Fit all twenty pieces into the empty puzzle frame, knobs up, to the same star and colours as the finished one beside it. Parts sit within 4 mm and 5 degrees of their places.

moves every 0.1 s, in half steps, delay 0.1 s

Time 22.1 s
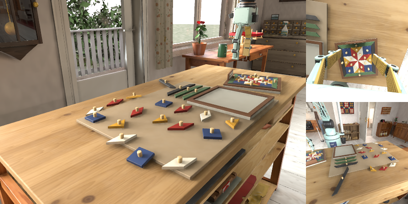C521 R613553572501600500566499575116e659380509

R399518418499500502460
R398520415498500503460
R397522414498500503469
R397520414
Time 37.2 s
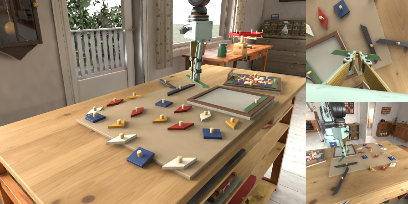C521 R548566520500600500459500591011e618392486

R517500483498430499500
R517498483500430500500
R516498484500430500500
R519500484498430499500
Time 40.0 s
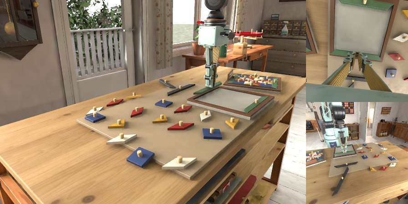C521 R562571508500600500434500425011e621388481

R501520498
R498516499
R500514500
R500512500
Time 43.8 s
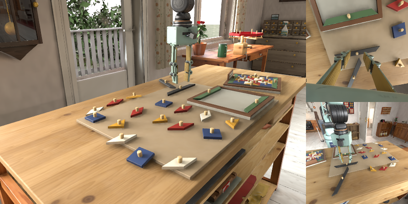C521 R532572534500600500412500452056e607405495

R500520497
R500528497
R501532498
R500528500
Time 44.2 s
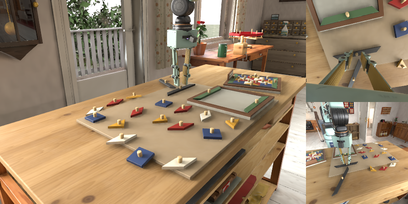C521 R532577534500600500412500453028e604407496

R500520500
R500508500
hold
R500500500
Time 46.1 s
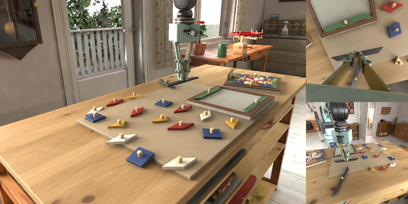C521 R535567527499600500405499468011e611399490

R545492409498564499500
R546500405497568498500
R549500404497568498500
R549500404497566498500
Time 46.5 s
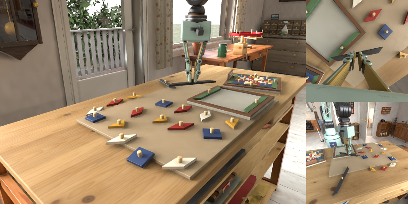C521 R545566507499600501402498517011e617391478

R549500404497566498500
R547500406495568497500
R547500406495568497500
R544500411497564498500
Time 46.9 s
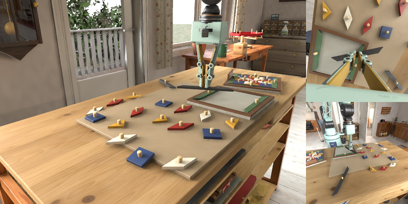C521 R555566487499600501422499562011e621385467

R541502419497556498500
R533508433497546498500
R526512450494536498500
R515514472496522499500
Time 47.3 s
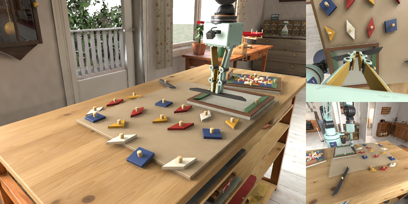C521 R562567472499600501449499586011e624382459

R505514489
R501512496497502498500
hold
R500502500
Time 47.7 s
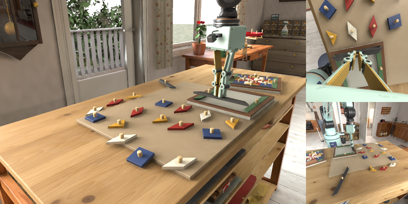C521 R563569471500600500452501588011e622383459

hold
hold
R498510499
R497520498502502501500
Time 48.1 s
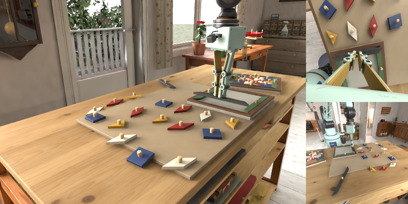C521 R563570471500600500452500588011e622384459

R498524499
R501520498500500500500
R500516500
R500514500
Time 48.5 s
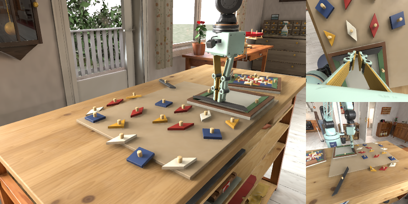C521 R563574470500600500453500588011e618386460

R500512500
R500510500
R500506500
R498504499
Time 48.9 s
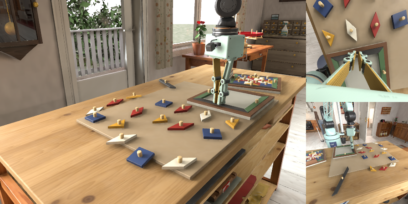C521 R563576470500600500453500588011e616387460

hold
R498504499
hold
hold
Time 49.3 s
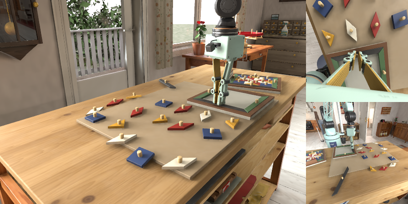C521 R563577470500600500453500588011e616387460

R500504500500500500510
hold
hold
hold
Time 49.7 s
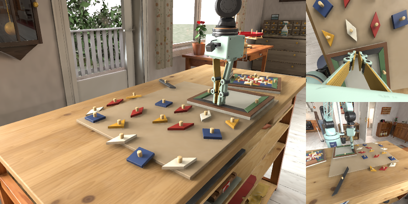C521 R563577470500600500453500588021e616388460

hold
hold
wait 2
R498486499
R499470502500500500535
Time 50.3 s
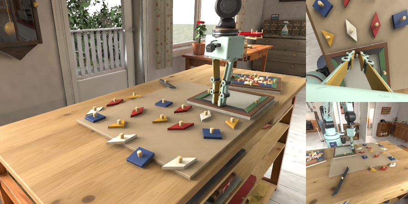C521 R563577470500600500453500588021e616387460

R495454511
R486448527500502500500
R467460560500504497500
R451478593500506497500
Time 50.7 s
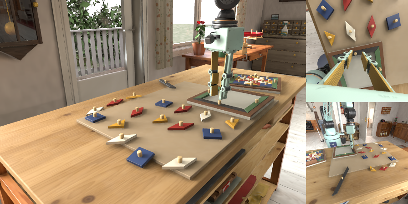C521 R560567474500600500453500588054e622383462

R440496615498508496500
R438500621500508497500
R433502624501506498500
R434502623501506498500
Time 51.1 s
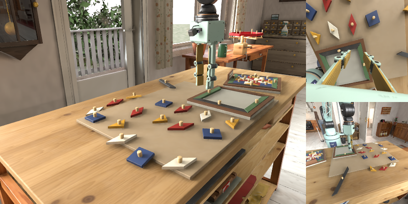C521 R548566498503600497458504591056e615391477

R436502624502508501500
R436504624502508501500
R436502624503508500500
R433504624503508500500
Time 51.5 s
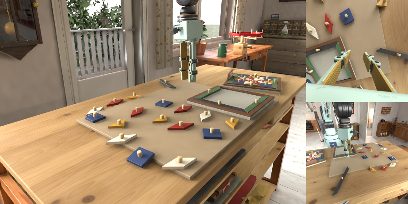C521 R535565524505600495463506593056e608402492

R433504624504508501500
R436504624504506501500
R440506615503506500500
R444510605503506500500
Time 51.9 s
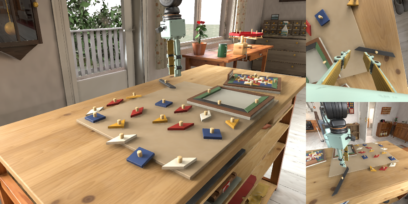C521 R521565549507600494468508594056e599418507

R457522585503506502500
R470532560505504503500
R485534531
R493528510
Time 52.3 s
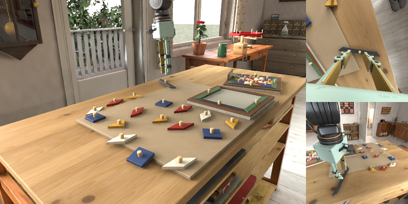C521 R513570565508599493471509595056e594430515

R499514502
R500508500
hold
hold
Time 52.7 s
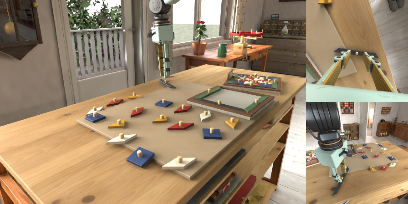C521 R513573566507600495471507595056e594430515

hold
R498508499501500498472
R500518497
R500532497501500498500
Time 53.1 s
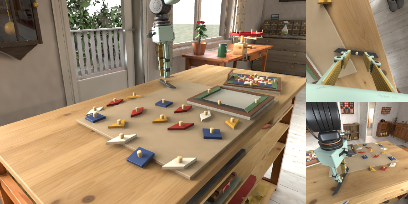C521 R513574565507600496471506595052e593431515

R504534498
R501530498
R500520500
R500508500
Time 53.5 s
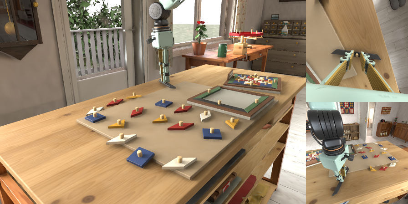C521 R513580565508600496471506596028e592434515

hold
hold
R500500500500500500472
hold
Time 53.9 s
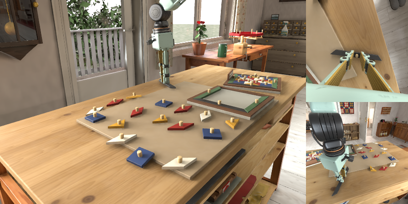C521 R513581565508600496471506596028e592434515

R500500500
hold
hold
hold
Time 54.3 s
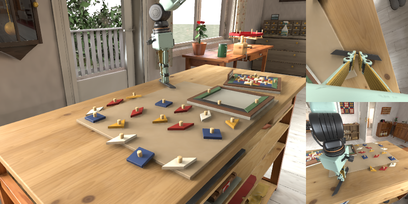C521 R513581565508600496471506596011e592434515

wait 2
R500486500
R500472500502500501500
R500452500504500505500
R504446498504498508500
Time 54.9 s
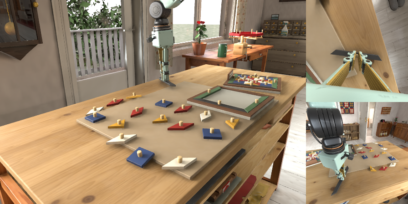C521 R513575565506600497471504596011e594430514

R526444484503494510500
R553454467504490508500
R583470446501486506500
R602486433500482500500
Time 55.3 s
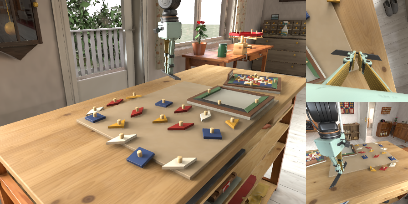C521 R523566558499600501464499593011e605412507

R614498427498480496500
R615500425496480495500
R617500426496478495500
R617500426496478495500
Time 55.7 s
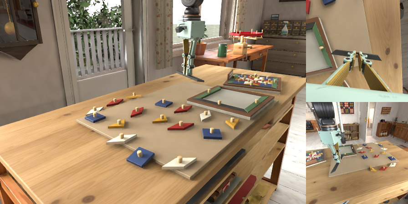C521 R548566543498600502450497587011e619396498

R617498426496478495500
R615500425497480493500
R615500425497480493500
R615500425496478495500
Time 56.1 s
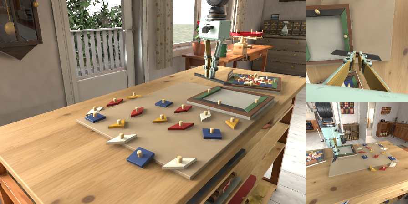C521 R572566527498600502438497578011e632384489

R609500430495480494500
R599502438496482495500
R580508449497486493500
R562512461496488495500
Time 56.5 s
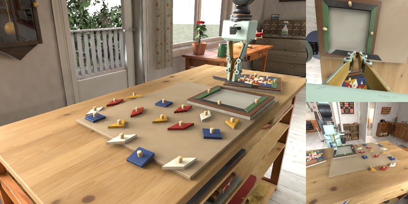C521 R593566513498600502428497569011e642377483

R535514478
R514514490
R504512498498500496500
R500508500
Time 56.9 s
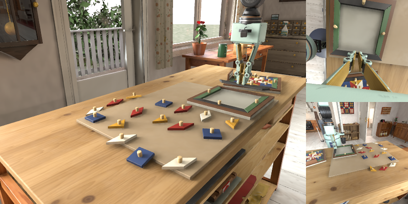C521 R598569510500600500426500567011e641378483

R500502500
hold
R500500500
hold
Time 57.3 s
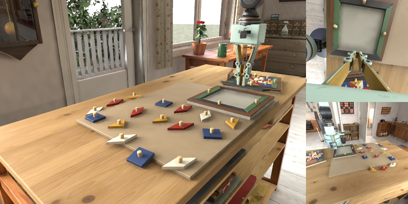C521 R598569510500600500426500567011e641378484

hold
R498508499500498500500
R498518499
R498522499
R501520498
R500516500
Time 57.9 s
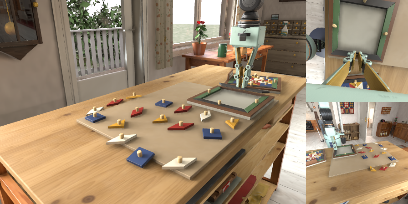C521 R598573510500600500425500566011e638380486

R500514500
R500512500
R500510500
R500508500
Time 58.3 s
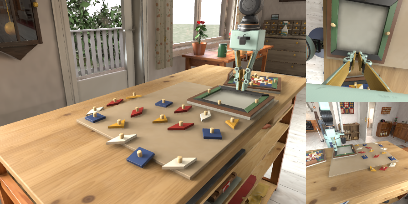C521 R598576510500600500425500566011e635382487

R502504501
R502502501
R502502501
hold
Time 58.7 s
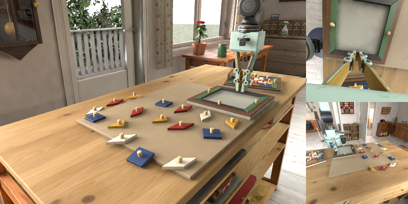C521 R598577510500600500425500566011e635382487

hold
R500500500500500500510
hold
hold
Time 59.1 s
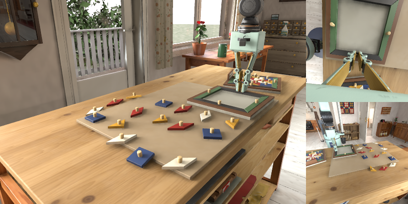C521 R598577510500600500425500566015e635382487

hold
hold
hold
R500486500
R497472500500500500535
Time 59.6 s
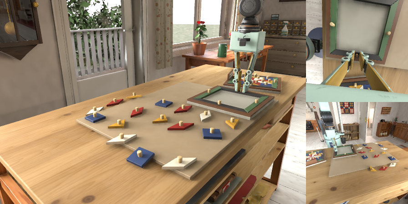C521 R598576510500600500425500566021e636382487

R488456496
R471450492500498500500
R435460481
R398480471500496500500
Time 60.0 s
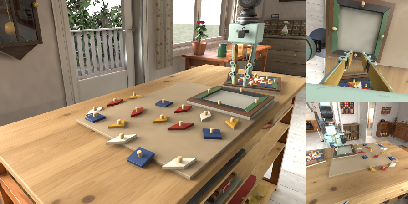C521 R591566508499600500425499566051e640378481

R375496465498494499500
R370500461500494500500
R366502461499494502500
R364502460498494503500
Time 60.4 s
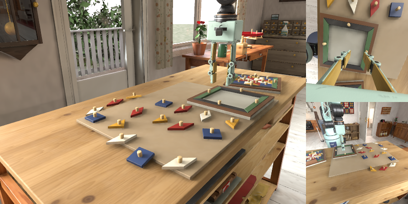C521 R565566500502600501422501562056e626384475

R366502461499494504500
R366504461499494504500
R366504461498494506500
R367502462498494506500
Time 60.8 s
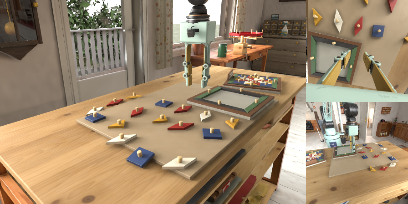C521 R536566492503600501419502559056e610393470

R375502462498494506500
R387508466498494506500
R408518474
R432528481499498504500
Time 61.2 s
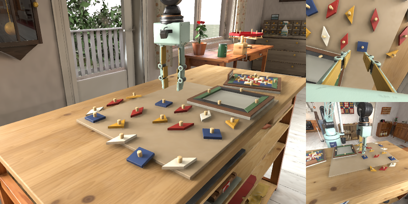C521 R513567485502600500417502556056e597404466

R463530490499498504500
R486526495
R498514499
hold
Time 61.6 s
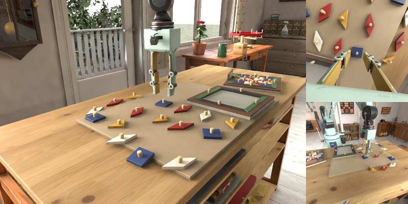C521 R508572484501600500417501555056e593408466

hold
hold
hold
R500510500500500500472
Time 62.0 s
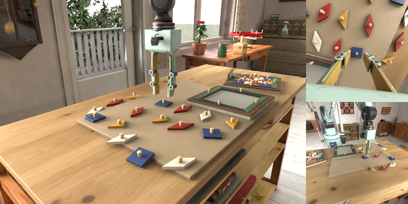C521 R508572484500600500417500555056e593408466

R500520500
R498532499
R498534499
R500528500
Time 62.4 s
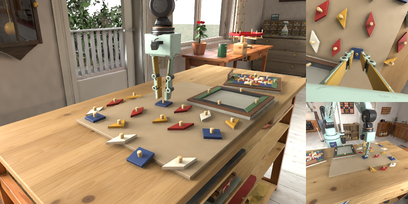C521 R508577484501600500417501555028e590411467

R502518501
R500508500
hold
hold
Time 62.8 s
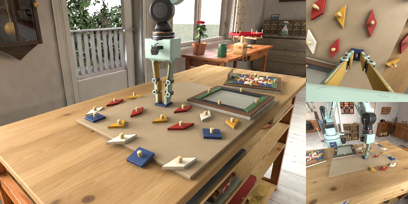C521 R508580484501600500417501555028e589412467

R500500500499500502472
hold
R500500500500500500500
hold
